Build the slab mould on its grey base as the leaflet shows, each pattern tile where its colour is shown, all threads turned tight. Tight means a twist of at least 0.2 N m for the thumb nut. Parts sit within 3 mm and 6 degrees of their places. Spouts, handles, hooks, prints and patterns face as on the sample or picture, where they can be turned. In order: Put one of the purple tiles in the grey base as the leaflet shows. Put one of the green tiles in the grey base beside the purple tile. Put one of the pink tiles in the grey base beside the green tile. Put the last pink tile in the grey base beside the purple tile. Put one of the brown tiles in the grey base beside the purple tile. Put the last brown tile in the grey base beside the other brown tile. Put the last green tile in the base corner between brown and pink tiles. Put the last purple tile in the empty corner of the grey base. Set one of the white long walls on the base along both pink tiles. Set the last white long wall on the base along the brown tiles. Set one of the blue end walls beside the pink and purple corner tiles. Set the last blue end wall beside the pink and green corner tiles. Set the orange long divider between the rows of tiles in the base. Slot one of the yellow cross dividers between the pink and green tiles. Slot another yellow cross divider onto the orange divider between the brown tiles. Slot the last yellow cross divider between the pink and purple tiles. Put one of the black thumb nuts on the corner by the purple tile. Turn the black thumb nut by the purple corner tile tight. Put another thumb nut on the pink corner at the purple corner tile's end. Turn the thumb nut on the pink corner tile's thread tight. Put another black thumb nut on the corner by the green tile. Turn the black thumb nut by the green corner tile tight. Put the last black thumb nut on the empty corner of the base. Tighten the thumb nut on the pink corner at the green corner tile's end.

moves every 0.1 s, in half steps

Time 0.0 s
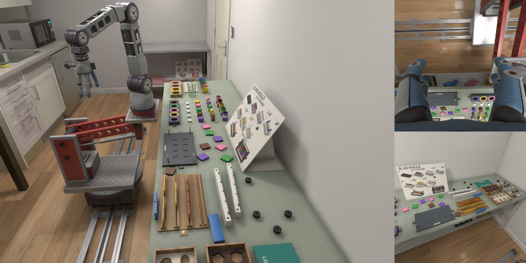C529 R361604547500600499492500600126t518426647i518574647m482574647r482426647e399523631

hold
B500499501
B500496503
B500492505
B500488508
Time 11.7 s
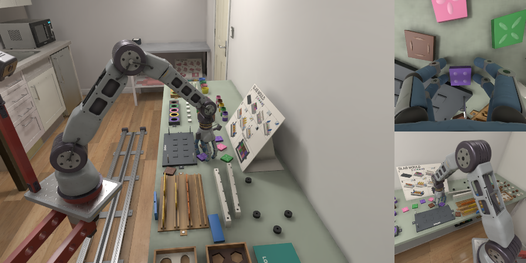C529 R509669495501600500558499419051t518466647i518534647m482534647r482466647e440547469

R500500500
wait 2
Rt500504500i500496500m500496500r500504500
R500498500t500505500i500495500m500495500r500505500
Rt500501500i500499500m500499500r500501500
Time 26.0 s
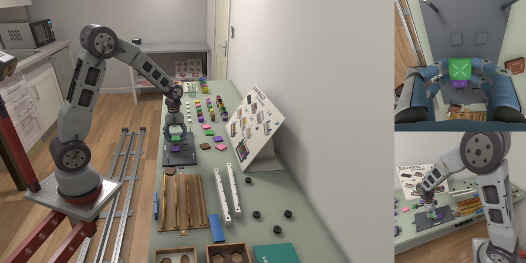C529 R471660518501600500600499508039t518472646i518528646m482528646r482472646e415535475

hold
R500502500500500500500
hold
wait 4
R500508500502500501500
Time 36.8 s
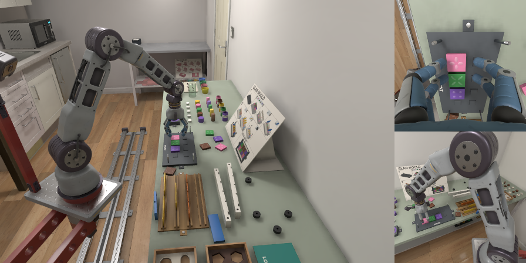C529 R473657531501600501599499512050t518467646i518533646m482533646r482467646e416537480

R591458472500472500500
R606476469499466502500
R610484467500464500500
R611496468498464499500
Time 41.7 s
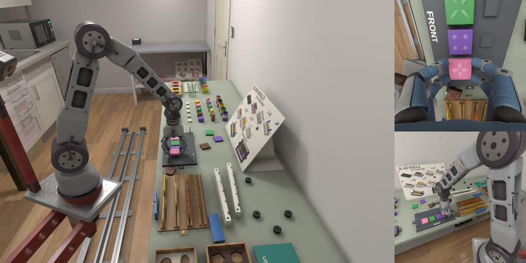C529 R472662493500600501600500509039t518472646i518528646m482528646r482472646e414531463

hold
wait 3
R502508496502500501500
R503518495
R502524496503500499500
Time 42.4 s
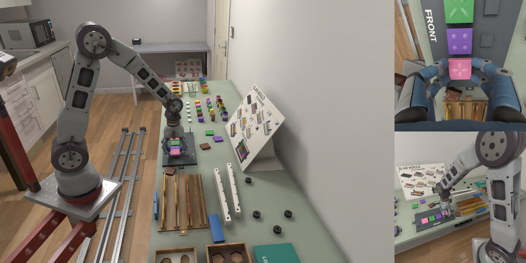C529 R473663492499600501600500509039t518472646i518528646m482528646r482472646e415532464

R502520501
R500512500
R500506500
hold
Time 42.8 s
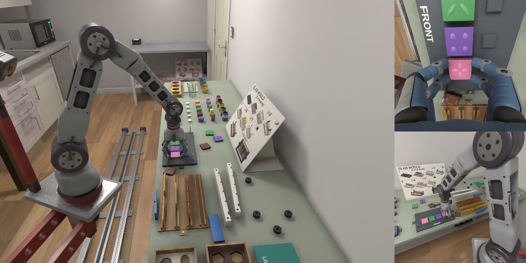C529 R473666492500600502600500509039t518472646i518528646m482528646r482472646e417532464

hold
Rt500506499i500491498m500491498r500510498
R500498500t500501500i500499500m500499500r500500501
Rt500499500i500501500m500501500r500499500
hold
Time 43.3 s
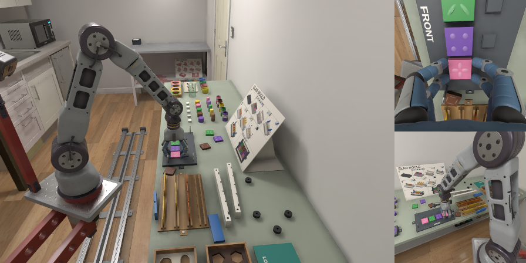C529 R473666492500600502600500509043t518470646i518530646m482529646r482470646e416532464

Rt500499500i500501500m500501500r500500499
Rr500499500
R500498500t500497500i500503500m500503500r500497500
R500496500
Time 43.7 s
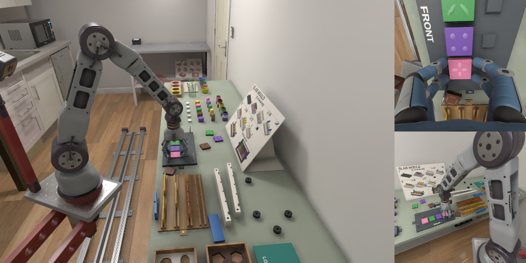C529 R473666492500600502600500509047t518468646i518531646m482531646r482469646e416532464

R500488500
R500476500
R498450495500504500500t500499500i500501500m500501500r500499500
R497428485499508502500
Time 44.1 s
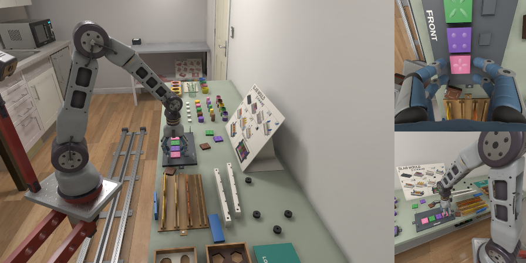C529 R473661492500600502600500508049t518467646i518533646m482533646r482467646e413531462

R493422459499518502500
R490436435497526501500
R487464415498534499500
R485496412498538499500
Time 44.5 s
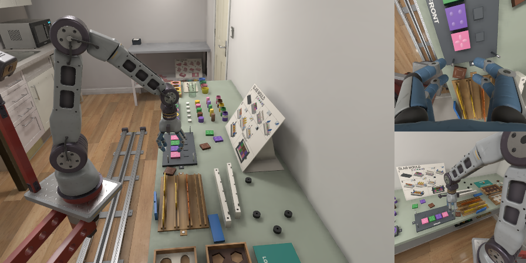C529 R471648481500600502600500491050t518466646i518533646m482533646r482467646e402526454

R486534417498536499500
R487560431497528501500
R492566457497518501500
R496554482
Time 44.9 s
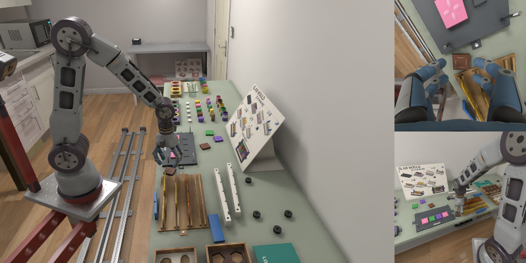C529 R468659466500600501596500471050t518466646i518533646m482533646r482467646e404527451

R500532496
R500512500
hold
hold
R500500500
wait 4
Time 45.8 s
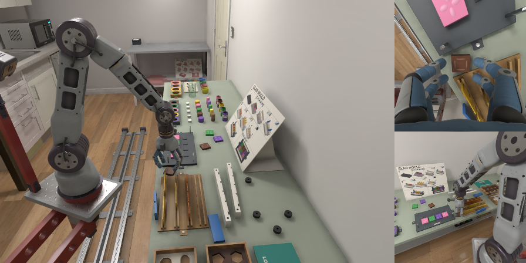C529 R468662466501600500596499471050t518466646i518533646m482533646r482467646e407528452

R500502500495498502500
R502504501486496504500
R504506502477492505500
R504506502469490506500
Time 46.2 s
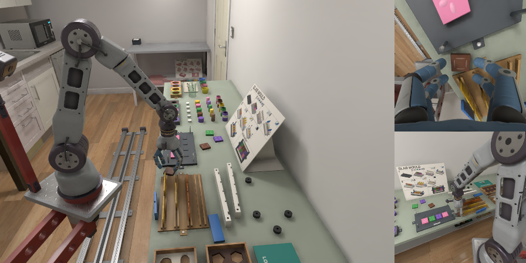C529 R468662466498599489597499474050t518466646i518533646m482533646r482467646e410528454

R504510502469488506500
R502514501474490506500
R503524499484494505500
R500530500
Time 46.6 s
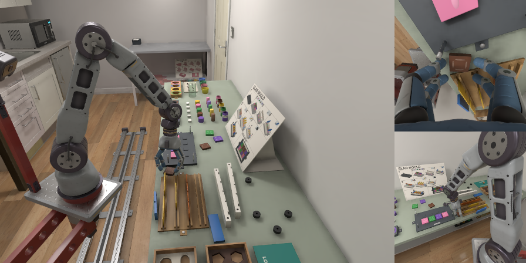C529 R469666466495596474598499480050t518466646i518533646m482533646r482467646e416531460

R500524500
R500510500500500500500
R500502500
Ri500501501m500501501
Ri500502501
R500500500t500503501i500498501m500497501r500503501
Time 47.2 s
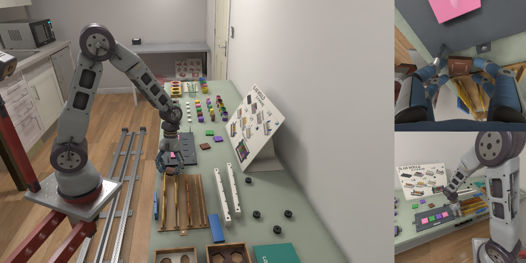C529 R469668466496596473598499480050t518466646i518533646m482533647r482467646e418533461

Rt500505500i500496500m500495500r500504500
Ri500496500r500504500
Rt500504499i500493499m500494499r500505499
Rt500507499i500488498m500490498r500510498
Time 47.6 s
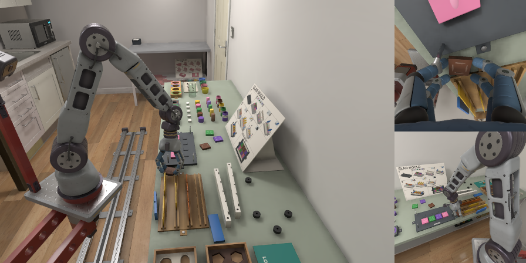C529 R469668466496596474598499480043t518471646i518530646m482528646r482471646e418533461

Rt500510498i500485497m500487497r500513497
Rt500509498i500487497
Rt500504499i500492499m500498500r500503500
R500500500500498500500t500501499i500494499m500505501r500499500
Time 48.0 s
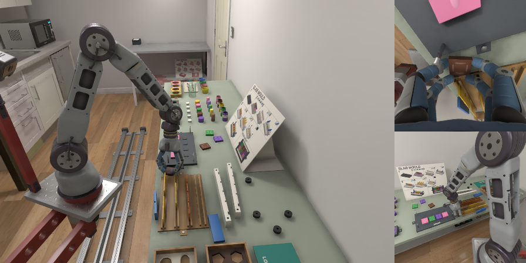C529 R469668466495596473598499480040t518473646i518529646m482517644r482479645e418533461

R497500501500494500500i500495499m500507501
R495500502500486500500t500502500i500496500r500496501
R492500502500478500500t500501500i500498500m500504501r500497501
R489500503500474500500t500502500
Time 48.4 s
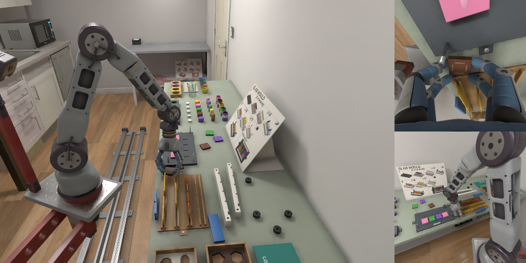C529 R468668466498596473599499489042t518471647i518529647m482524645r482476646e417532461

R489500503500472500500
R490500501500476500500t500501500i500499500m500502501r500497501
R495500502500482500500
R497502501500488500500m500502500
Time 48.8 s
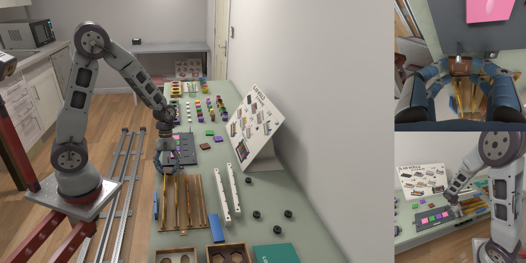C529 R466668466502596473600499505043t518470647i518530647m482526647r482474646e414531461

R497502501t500500499i500499500r500498500
hold
Rt500502500i500498500m500499500r500501500
Rt500506499i500493498m500494498r500506498
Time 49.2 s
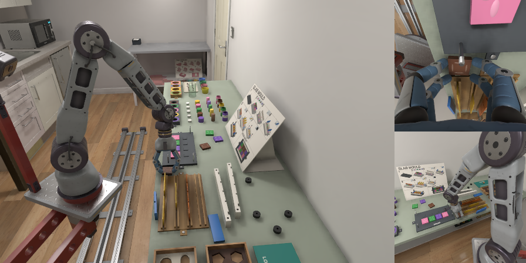C529 R466668467503596473600499508043t518470646i518530647m482527646r482474646e414531461

Rt500509498i500488497m500489497r500511497
Ri500487497r500508498
Rt500507499i500490498m500496500r500503500
Rt500504500i500493499m500503502r500496502
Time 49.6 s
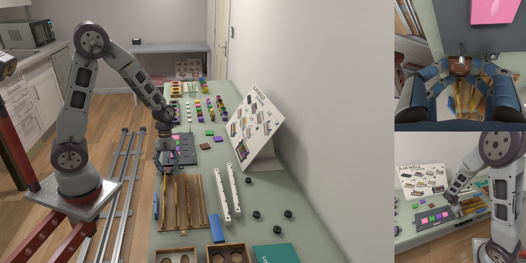C529 R466668467503596473600499508041t518472646i518528646m482518644r482482644e414531461

Ri500495499m500505502r500494502
Rt500503499m500505501
Ri500496500r500496501
Rt500502500i500497500m500503501r500497501
Rt500501500i500498500m500501500r500499500
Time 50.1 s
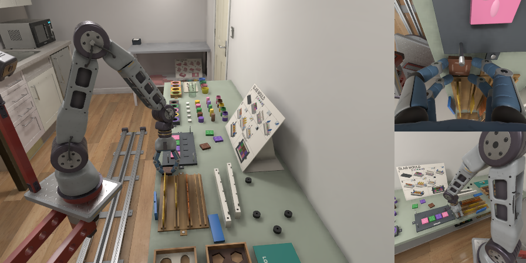C529 R466668467503596473600499508042t518471646i518529647m482523646r482477646e414531461

Rt500501500i500500499m500498500r500501500
Rt500500499m500499500r500501500
Rt500499500i500501500r500499500
Ri500501500m500501500
Rt500498500i500501500m500502500r500498500
Rt500495500i500505500m500506500r500493500
Rt500496500m500509500r500488501
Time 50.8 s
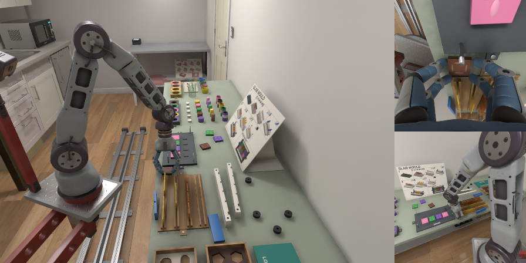C529 R466668467503596473600499508050t518467647i518533646m482526646r482474645e414531461

Rt500498500m500508500r500487501
Rm500506500
Rr500498500
Rr500502500
hold
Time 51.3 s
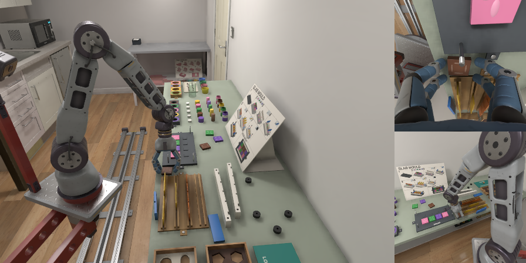C529 R466668467503596473600499508053t518466647i518535646m482533646r482465646e414531461

hold
R500500500502504501500i500502500
R500500500509512500500i500502501
R499502497518514501500
R498504495527508501500i500499500
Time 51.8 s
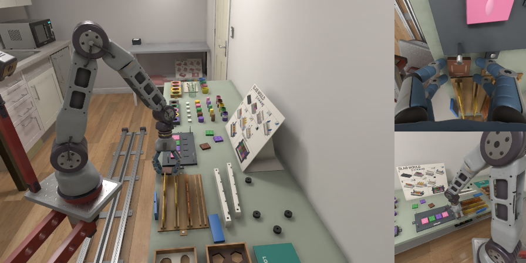C529 R466668467501598479600499502054t518466647i518536647m482533646r482466646e413530460

R498506495531502501500
R500508496531500501500i500498500
R500508496525500500500i500498500
hold
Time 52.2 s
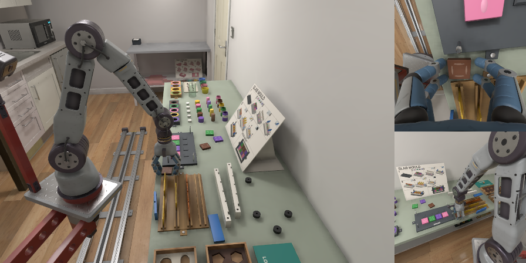C529 R466669466501600499600499501053t518466647i518535646m482533646r482466646e412529454

hold
hold
Rt500502500i500498500m500499500r500501500
R500500500t500505500i500495500m500496500r500505500
hold
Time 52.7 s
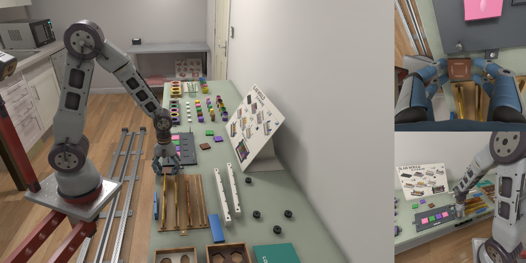C529 R466669466501600500600499500047t518469647i518532647m482532646r482468646e412529453

Rt500505500i500495500m500496500
Rt500502500
R499496502t500507498i500489498m500490498r500510498
R499478502t500512497i500481495m500483496r500518496
R503454504t500514496i500480494m500481495r500520495
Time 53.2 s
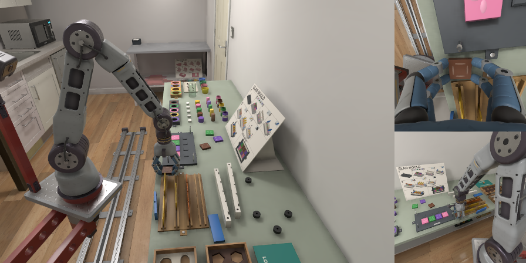C529 R465668466501600500600499501040t518472646i518528646m482528646r482472646e411529453

R508424514501500503500
R516408529500498504500r500518495
R527408551499496506500t500512496i500482495m500483495r500517495
R536426572500496509500i500483495r500516495
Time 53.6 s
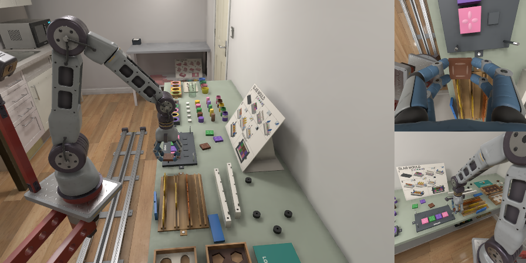C529 R468651472499600500600501502039t518473646i518528646m482528646r482472646e401526452

R544452590500496512500t500511497m500484496r500516496
R550478600499496513500t500512497i500482495m500483495r500517495
R552502604499494513500i500481495m500482495r500518495
R552522601500494512500
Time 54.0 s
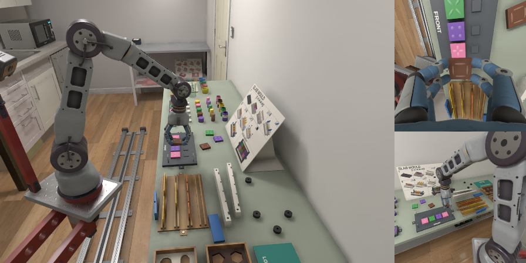C529 R478645491490599499599510505039t518473646i518528646m482528646r482472646e412530460

R545548589501496510500
R537568570500498509500i500482495r500517495
R522572544502498505500
R510560519
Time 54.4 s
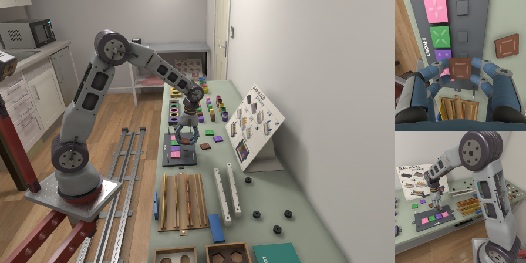C529 R485655505484599498598516507039t518473646i518528646m482528646r482472646e427539471

R501534503
R500514500
hold
hold
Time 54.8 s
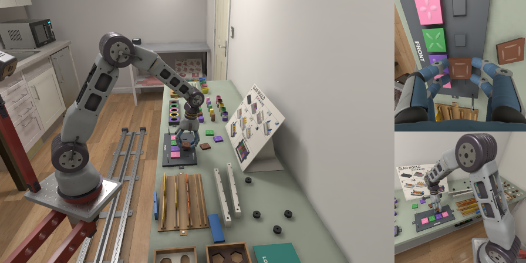C529 R485661506484599499598516508039t518473646i518528646m482528646r482472646e430541472

hold
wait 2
R499508502500498500500
R497516501500496500500
R497522501
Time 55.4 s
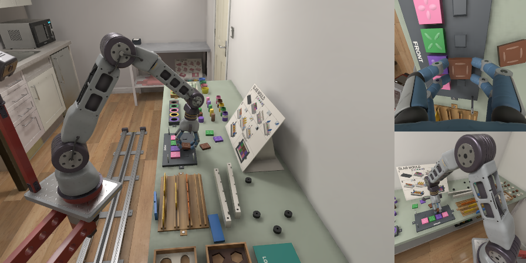C529 R485663507484599499598516509039t518473646i518528646m482528646r482472646e430541473

R500520500
R500514500
R500506500
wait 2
Rt500506499i500491498m500491498r500509498
R500498500t500501500i500500501m500499500r500501500
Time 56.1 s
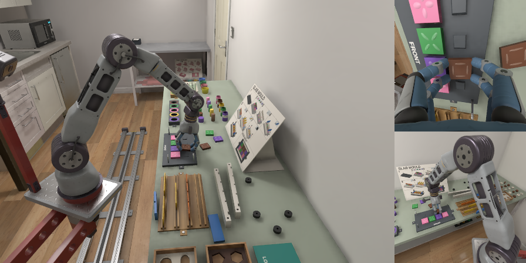C529 R485665507484599499598516509040t518472646i518528646m482528646r482472646e431542474

Rt500499500i500501500m500501500r500499500
hold
Rt500499500i500500499m500501500r500499500
Rt500499500i500501500
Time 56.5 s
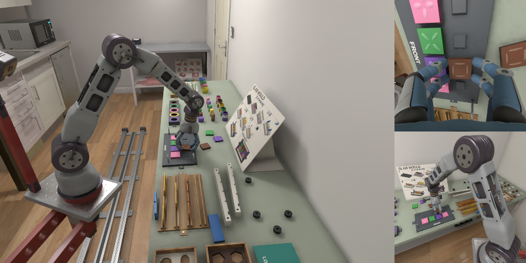C529 R485665507484599499598516509044t518470646i518530646m482530646r482470646e431542474

Rt500496500i500504500m500503500r500497500
R500496500t500497500i500503500
R500488500
R502476501
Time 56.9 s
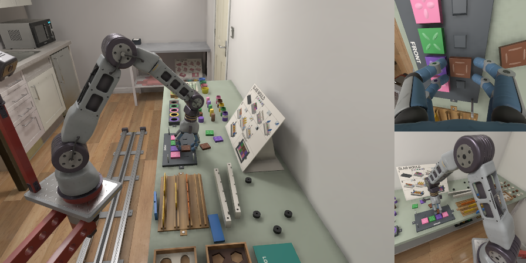C529 R485664507484599499598516509050t518467646i518533646m482532646r482468646e431542473

R515456506501494498500t500499500m500501500r500499500
R533440514501488494500
R562448525503480486500
R581474531505472482500r500499500
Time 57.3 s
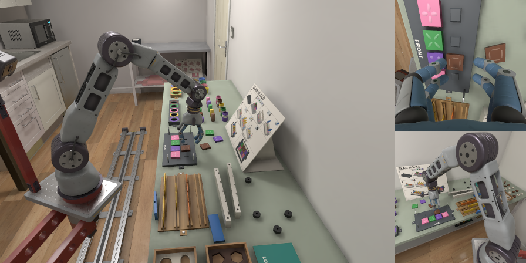C529 R492654509489599499598511517051t518467646i518533646m482533646r482467646e429541473

R591508534503468481500
R584530530502470483500
R558544523502480488500
R528544511501490494500
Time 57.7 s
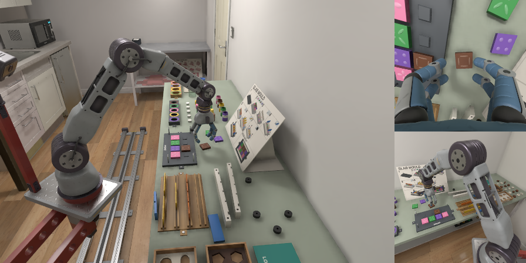C529 R508658515499600500593501536051t518467646i518533646m482533646r482466646e437547477

R509530505
hold
hold
hold
hold
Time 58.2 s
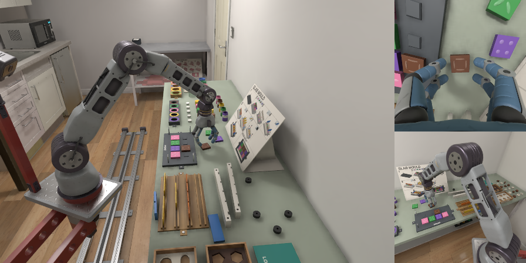C529 R509662516500600500593500537051t518467646i518533646m482533646r482466646e438549478

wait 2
R501516498
R501530498
R501538498
R498532499
